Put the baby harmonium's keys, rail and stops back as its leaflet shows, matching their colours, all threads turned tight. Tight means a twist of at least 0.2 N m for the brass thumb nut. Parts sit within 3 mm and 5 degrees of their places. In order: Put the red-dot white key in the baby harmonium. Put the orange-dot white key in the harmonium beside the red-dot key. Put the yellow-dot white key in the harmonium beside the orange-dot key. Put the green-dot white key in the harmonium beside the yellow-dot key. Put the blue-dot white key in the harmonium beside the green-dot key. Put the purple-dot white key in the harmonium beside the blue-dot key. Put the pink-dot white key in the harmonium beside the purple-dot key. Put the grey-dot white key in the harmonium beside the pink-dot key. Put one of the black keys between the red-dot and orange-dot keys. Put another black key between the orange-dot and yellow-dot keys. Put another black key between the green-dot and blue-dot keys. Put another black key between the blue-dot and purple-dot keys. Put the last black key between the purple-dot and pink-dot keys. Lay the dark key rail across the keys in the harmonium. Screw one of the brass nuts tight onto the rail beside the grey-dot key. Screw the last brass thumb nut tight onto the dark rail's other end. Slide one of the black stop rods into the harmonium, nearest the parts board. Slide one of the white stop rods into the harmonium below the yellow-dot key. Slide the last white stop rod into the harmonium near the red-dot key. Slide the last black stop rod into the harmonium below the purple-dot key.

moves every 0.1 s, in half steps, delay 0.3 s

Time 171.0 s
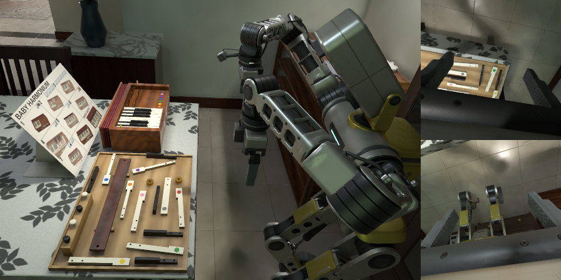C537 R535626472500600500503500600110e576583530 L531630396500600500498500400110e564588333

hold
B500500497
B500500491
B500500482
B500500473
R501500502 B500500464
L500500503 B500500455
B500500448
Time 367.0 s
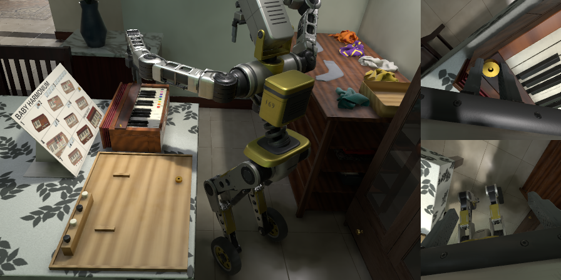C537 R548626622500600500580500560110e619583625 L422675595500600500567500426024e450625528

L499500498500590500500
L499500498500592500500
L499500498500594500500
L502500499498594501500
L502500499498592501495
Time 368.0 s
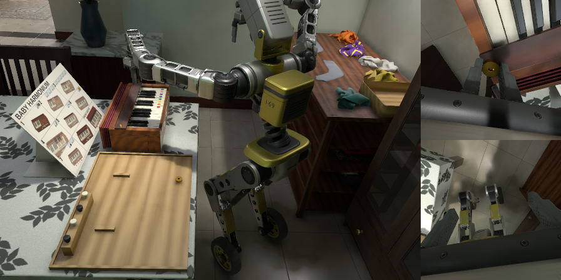C537 R548626622500600500580500560110e619583625 L422675595500600500440500420026e450625528

L499500498500500500505
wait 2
L499500498500500500510
L499500498500500500508
L500500500
hold
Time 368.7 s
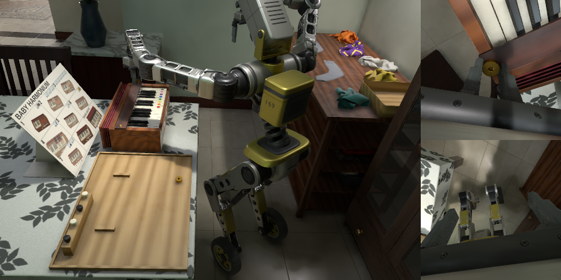C537 R548626622500600500580500560110e619583625 L422675595500600500438500421025e450625528

L501488502
L500464500
L500448500
L503450500
L501464502
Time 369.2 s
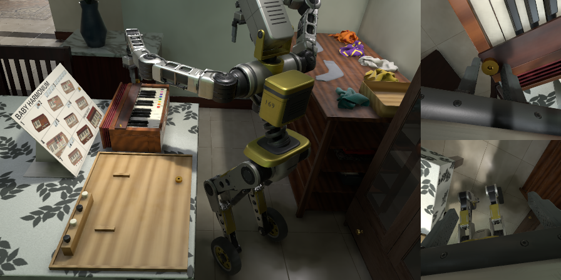C537 R548626622500600500580500560110e619583625 L421673594500600500438500421033e450625528

L500482500
hold
hold
hold
hold
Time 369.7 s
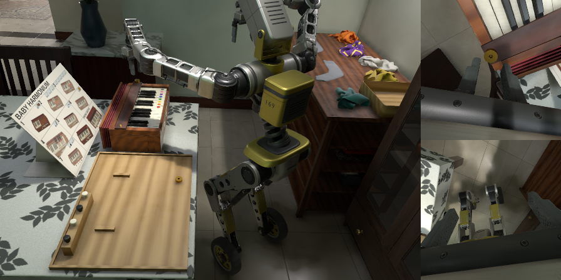C537 R548626622500600500580500560110e619583625 L422663594500600500438500421033e451620530

hold
L500502500
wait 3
B497500500
B487500498
B474500495
B461500492
B451501490
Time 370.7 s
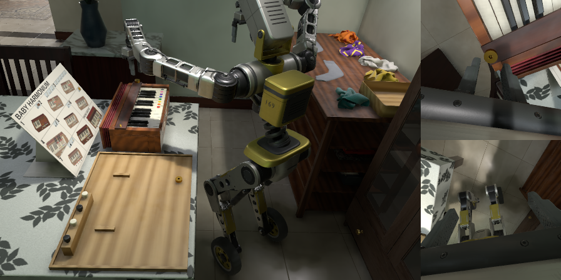C537 R548626622500600500580500560110e619583624 L422664594500600500438500421033e451620529

B444501489
B440501488
L500500500 B440500488
B444500489
B451500490
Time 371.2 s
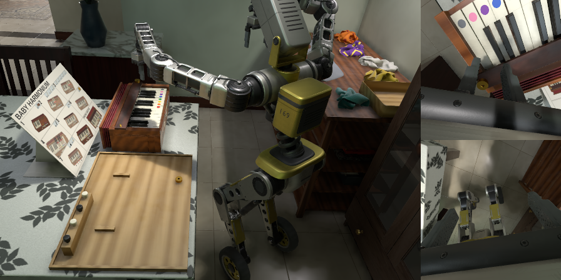C537 R564626604500600500582500557110e636583605 L437664581500600500436500423033e465620515

B460501492
B472501494
B486500497
hold
hold
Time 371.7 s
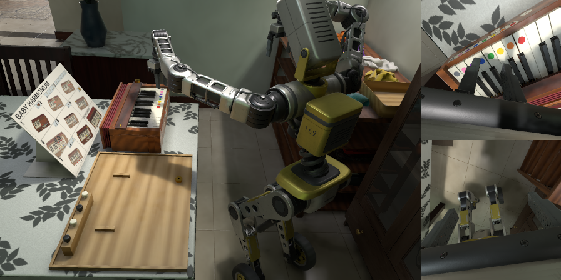C537 R585626580500600500584500554110e656583578 L457664562500600500433500426033e482620495

hold
hold
hold
hold
L506498468500492500503
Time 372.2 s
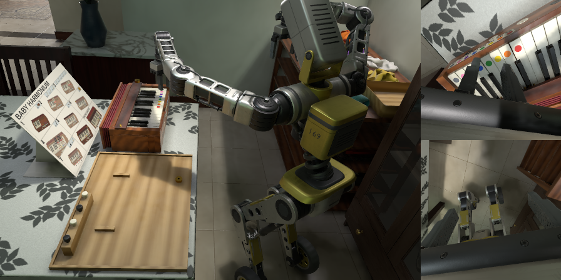C537 R587626578500600500584500554110e658583575 L459664560500600500432500426033e483620493

L515498432500482500500
L517498408500458500500
L519498404500436500500
L518498413499426498500
L516500424499422498500
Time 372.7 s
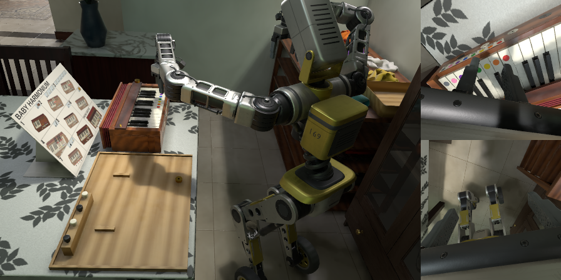C537 R587626577500600500584500554110e658583575 L461664551500600500441500420036e479620484

L515502429499420498500
L515502432499422498500
L515504435500422500500
L513504436500422500500
L513504436499422498500
